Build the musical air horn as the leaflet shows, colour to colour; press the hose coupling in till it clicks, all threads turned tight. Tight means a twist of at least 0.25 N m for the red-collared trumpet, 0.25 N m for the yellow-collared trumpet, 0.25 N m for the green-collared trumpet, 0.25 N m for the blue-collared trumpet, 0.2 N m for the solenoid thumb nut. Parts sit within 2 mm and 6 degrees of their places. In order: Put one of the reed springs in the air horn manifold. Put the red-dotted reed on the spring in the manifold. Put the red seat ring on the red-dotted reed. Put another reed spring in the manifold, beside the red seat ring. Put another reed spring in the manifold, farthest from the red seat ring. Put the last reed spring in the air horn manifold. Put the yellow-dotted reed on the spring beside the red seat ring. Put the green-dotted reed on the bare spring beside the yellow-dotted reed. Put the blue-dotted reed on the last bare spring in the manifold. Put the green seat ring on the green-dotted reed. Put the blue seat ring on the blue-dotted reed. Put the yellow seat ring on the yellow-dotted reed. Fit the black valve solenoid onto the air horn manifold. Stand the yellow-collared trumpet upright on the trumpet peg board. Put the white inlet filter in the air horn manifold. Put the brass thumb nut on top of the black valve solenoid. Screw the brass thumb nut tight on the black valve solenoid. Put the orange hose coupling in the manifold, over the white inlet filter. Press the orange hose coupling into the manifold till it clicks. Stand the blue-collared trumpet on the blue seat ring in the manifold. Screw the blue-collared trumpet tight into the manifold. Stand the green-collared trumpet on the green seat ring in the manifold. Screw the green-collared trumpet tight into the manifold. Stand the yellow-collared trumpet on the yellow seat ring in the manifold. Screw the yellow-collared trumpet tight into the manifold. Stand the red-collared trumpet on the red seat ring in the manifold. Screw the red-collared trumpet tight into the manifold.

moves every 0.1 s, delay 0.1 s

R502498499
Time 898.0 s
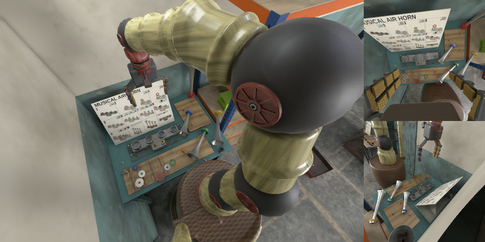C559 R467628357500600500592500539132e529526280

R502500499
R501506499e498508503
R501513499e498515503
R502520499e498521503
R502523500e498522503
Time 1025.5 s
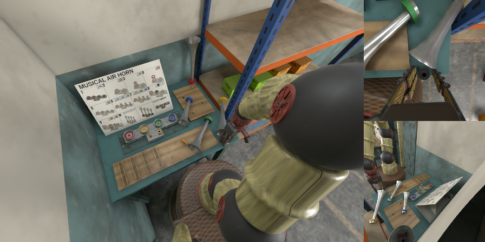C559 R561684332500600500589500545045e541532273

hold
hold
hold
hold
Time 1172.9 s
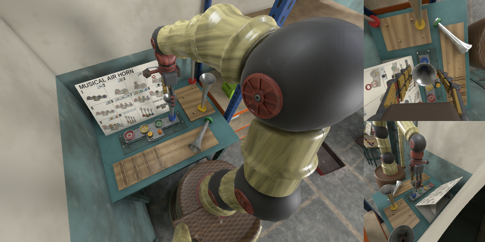C559 R487637366500600500541500409076e532526281

R502498499500442500500
R501499500500442500500
R501499500500442500500
R501499500500442500500
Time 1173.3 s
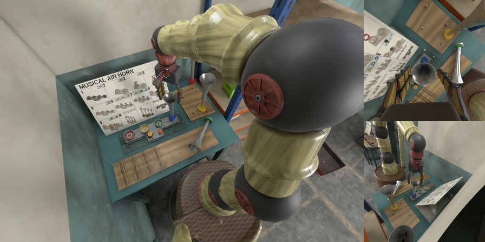C559 R487637366500600500595500470076e532527281

R502498499500442500500
R502498499500442500500
R502498499501442500500
R501499500501442500500
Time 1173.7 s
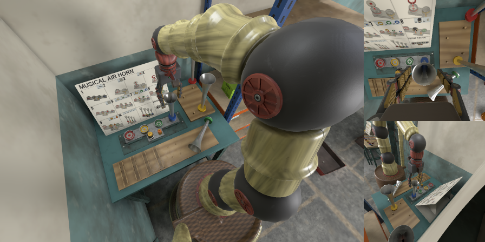C559 R487637366500600500586500551076e532527281

R501499500500442500500
R501499500500442500500
R501498499500442500500
R502498499501442500500
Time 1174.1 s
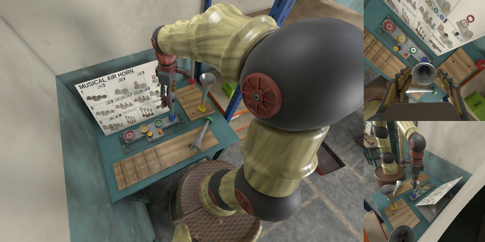C559 R487637366500600500519500598076e532527281

R502498499501442500500
R501499499500442500500
R501499500500442500500
R501499500500455500500
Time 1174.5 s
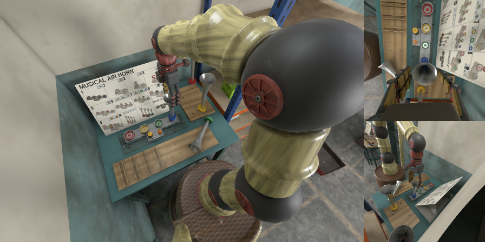C559 R487637366500600500439500579076e532527281

R502499499500477500500
R501498499
hold
hold
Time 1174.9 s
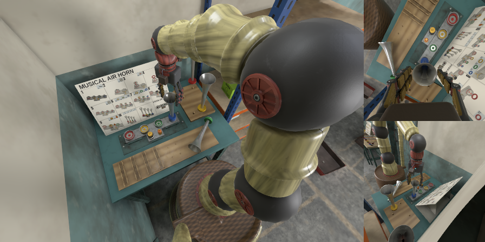C559 R487637366500600499412500548076e532527281

hold
R502499499500500500485
hold
hold
hold
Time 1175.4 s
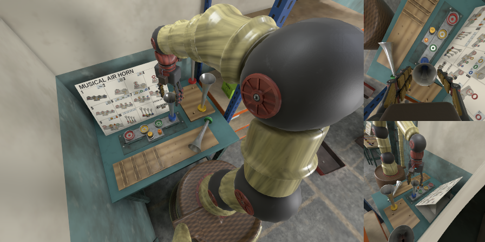C559 R487637366500600499412501548076e532527281

hold
hold
hold
hold
R502499499500504500495
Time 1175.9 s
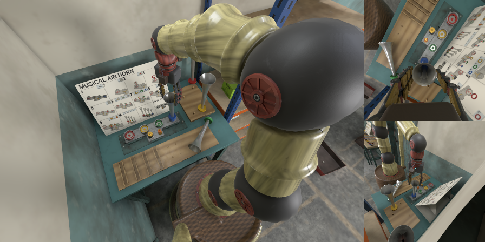C559 R487637366500600500412500548066e532527281

R502499499500524500500
R502499499500545500500
R502499499500556500500
R502499499500558500500
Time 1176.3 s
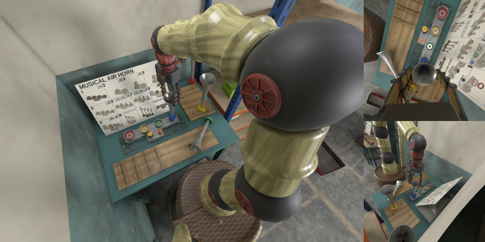C559 R487637366500600500432501573066e532527281

R502499499500558500500
R502499499500558501500
R502499499500558501500
R502499499500558500500
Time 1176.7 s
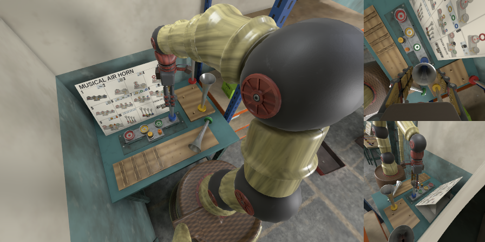C559 R487637366500600500508500600066e532527281

R502499499500558500500
R502499499500558500500
R502499499500558500500
R502499499499558500500
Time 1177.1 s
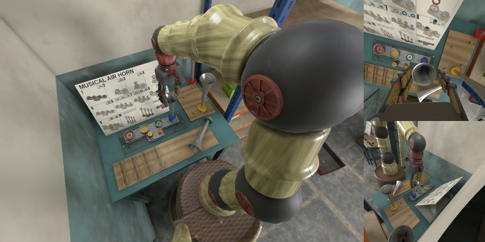C559 R487637366500600500580500560066e532527280

R502499499500557500500
R502499499500557501500
R502499499500558501500
R502499499500558501500
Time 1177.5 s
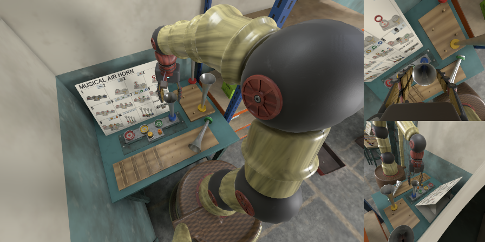C559 R487637366500600500598500482066e532527281

R502499499500557501500
R502499499500557500500
R502499499500558500500
R502499499500555500500
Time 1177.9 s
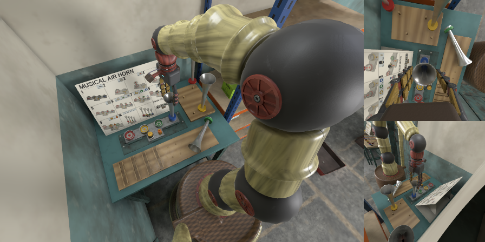C559 R487637366500600500552500415066e532527281

R502499499500541500500
R501499499500526500500
R501499499501515500500
R501498500501510500500
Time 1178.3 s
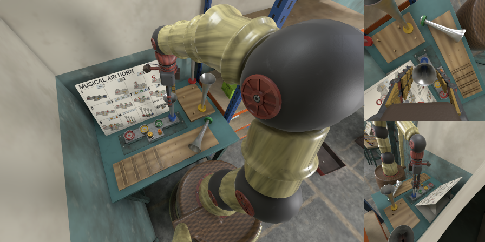C559 R487637366500600500495500400066e532527281

R502498500500506500500
hold
hold
R502498499500502501525
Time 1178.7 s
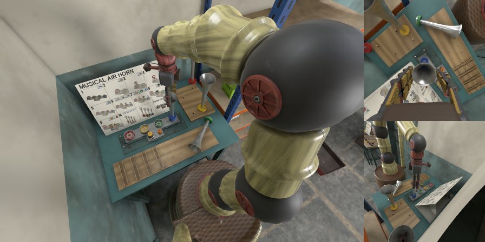C559 R487637366501600500487500401065e532527281

Re498496505
R502498500500501500500
hold
R501499499
